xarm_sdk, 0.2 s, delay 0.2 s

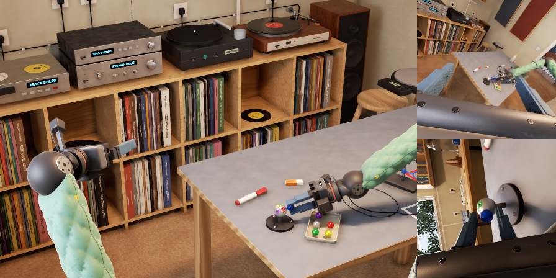R 583 -521 65, 83 44 -34, -18 -36 -91, 32. L 843 74 511, -1 -98 -20, -96 -5 29, 110. Camera 107 1154 1185, 37 -81 -45, -91 -41 -1
right.set_servo_cartesian([582.7, -521.3, 65.2, -110.4, -12.9, -57.3])
right.set_gripper_position(247)
left.set_servo_cartesian([843.1, 74.0, 511.0, 124.8, -69.5, -33.5])
left.set_gripper_position(850)

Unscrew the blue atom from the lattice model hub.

right.set_servo_cartesian([583.3, -521.7, 65.4, -110.6, 15.6, -67.9])
left.set_servo_cartesian([842.7, 74.0, 511.2, 124.8, -69.6, -33.5])
